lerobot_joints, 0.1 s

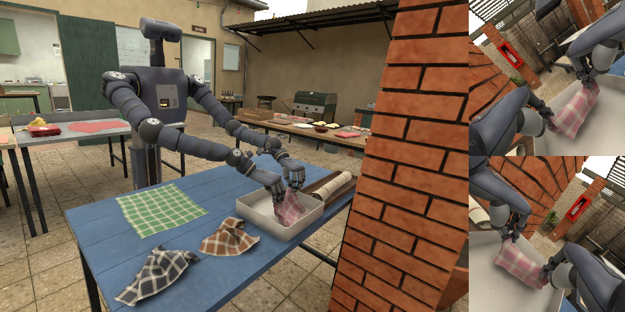R joints 65 10 -85 50 20 -28 64, 762 -10 102, 35 14 -92, 90 23 38, 0, tips 12 51 121, 21 43 123, 4 57 127, -11 45 119, -27 49 109. L joints 48 10 -33 50 36 -31 -3, 776 109 101, 34 -17 -92, -88 28 -38, 0, tips 13 -39 124, 21 -50 126, 6 -51 125, -12 -47 122, -27 -49 110. Torso joints 763. Base. Camera 1105 -740 529, -57 75 -32, 79 62 4
{"right_j1.pos": 65.3, "right_j2.pos": 9.9, "right_j3.pos": -84.9, "right_j4.pos": 50.4, "right_j5.pos": 19.6, "right_j6.pos": -27.7, "right_j7.pos": 63.9, "right_grip.pos": 0, "right_thumb_x.pos": 12.3, "right_thumb_y.pos": 51.0, "right_thumb_z.pos": 121.1, "right_index_x.pos": 20.7, "right_index_y.pos": 43.2, "right_index_z.pos": 123.0, "right_middle_x.pos": 4.4, "right_middle_y.pos": 57.1, "right_middle_z.pos": 127.4, "right_ring_x.pos": -11.5, "right_ring_y.pos": 45.0, "right_ring_z.pos": 119.2, "right_little_x.pos": -27.2, "right_little_y.pos": 49.3, "right_little_z.pos": 109.2, "left_j1.pos": 47.9, "left_j2.pos": 10.0, "left_j3.pos": -33.2, "left_j4.pos": 50.4, "left_j5.pos": 35.9, "left_j6.pos": -31.4, "left_j7.pos": -2.8, "left_grip.pos": 0, "left_thumb_x.pos": 13.4, "left_thumb_y.pos": -39.1, "left_thumb_z.pos": 124.0, "left_index_x.pos": 21.4, "left_index_y.pos": -50.4, "left_index_z.pos": 125.7, "left_middle_x.pos": 6.5, "left_middle_y.pos": -50.7, "left_middle_z.pos": 125.1, "left_ring_x.pos": -12.2, "left_ring_y.pos": -47.2, "left_ring_z.pos": 122.0, "left_little_x.pos": -27.4, "left_little_y.pos": -49.4, "left_little_z.pos": 109.7, "t1.pos": 763.1, "forward.pos": 0.0, "left.pos": 0.0, "turn_left.pos": 0.0}

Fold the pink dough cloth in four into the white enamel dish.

{"right_j1.pos": 64.7, "right_j2.pos": 10.7, "right_j3.pos": -85.6, "right_j4.pos": 52.3, "right_j5.pos": 23.0, "right_j6.pos": -29.4, "right_j7.pos": 62.5, "right_grip.pos": 0, "right_thumb_x.pos": 19.9, "right_thumb_y.pos": 80.4, "right_thumb_z.pos": 102.9, "right_index_x.pos": 18.4, "right_index_y.pos": 25.9, "right_index_z.pos": 112.8, "right_middle_x.pos": 4.7, "right_middle_y.pos": 41.4, "right_middle_z.pos": 119.1, "right_ring_x.pos": -11.5, "right_ring_y.pos": 44.9, "right_ring_z.pos": 119.1, "right_little_x.pos": -27.1, "right_little_y.pos": 49.2, "right_little_z.pos": 109.2, "left_j1.pos": 46.4, "left_j2.pos": 10.8, "left_j3.pos": -33.1, "left_j4.pos": 52.3, "left_j5.pos": 35.9, "left_j6.pos": -34.3, "left_j7.pos": -1.7, "left_grip.pos": 0, "left_thumb_x.pos": 20.7, "left_thumb_y.pos": -78.1, "left_thumb_z.pos": 101.9, "left_index_x.pos": 18.4, "left_index_y.pos": -26.2, "left_index_z.pos": 113.9, "left_middle_x.pos": 5.1, "left_middle_y.pos": -39.4, "left_middle_z.pos": 119.0, "left_ring_x.pos": -12.2, "left_ring_y.pos": -48.0, "left_ring_z.pos": 122.0, "left_little_x.pos": -27.5, "left_little_y.pos": -49.4, "left_little_z.pos": 109.7, "t1.pos": 763.1, "forward.pos": -0.1, "left.pos": 0.0, "turn_left.pos": 0.0}
